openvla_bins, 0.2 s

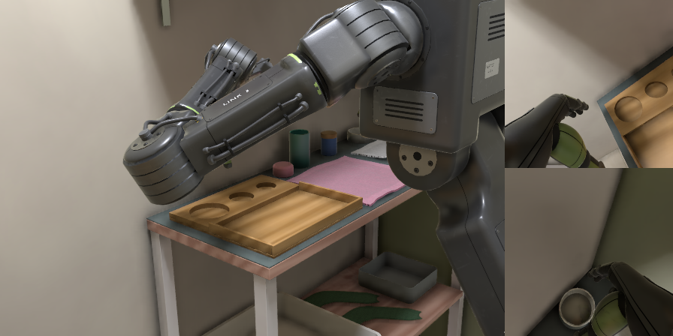R 336 -175 1826, -34 82 46, 43 -30 85, 96, tips 15 -11 123, 24 105 124, 6 106 125, -10 40 66, -21 39 60. L -91 -22 1199, 4 94 32, 74 19 -65, 96, tips 15 12 123, 21 -106 124, 4 -106 125, -13 -107 122, -28 -104 102. Base. Camera 544, -4 -94 -33

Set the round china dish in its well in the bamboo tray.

126 137 143 130 133 132 255 128 128 128 128 128 128 128 128 128 128 128 128 128 128 128 128 128 128 128 128 128 255 128 128 128 128 128 128 128 128 128 128 128 128 128 128 128 128 128 128
